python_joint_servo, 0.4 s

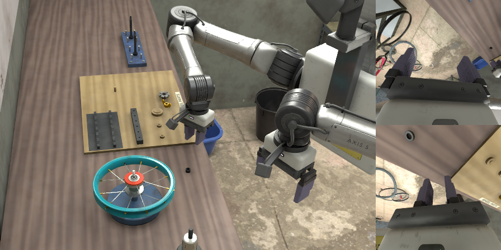R joints 115 70 -117 137 -87 82 51, 353 -299 917, 0 -1 -100, 24 -97 1, 28. L joints 122 32 -98 94 118 -97 62, 499 136 1140, 0 0 -100, 0 -100 0, 94. Torso joints 224. Base. Camera 1157 561 1830, -54 -60 -60, -77 64 5
right.servo_j([2.016, 1.213, -2.049, 2.387, -1.515, 1.427, 0.886])
right.gripper.move(0.028)
left.servo_j([2.136, 0.558, -1.713, 1.643, 2.058, -1.698, 1.082])
left.gripper.move(0.094)
torso.move(0.224)
base.move(0.000, 0.000, 0.000)

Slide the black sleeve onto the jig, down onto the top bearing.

right.servo_j([1.982, 1.032, -2.035, 2.253, -1.477, 1.358, 0.504])
left.servo_j([2.135, 0.558, -1.713, 1.644, 2.058, -1.698, 1.083])
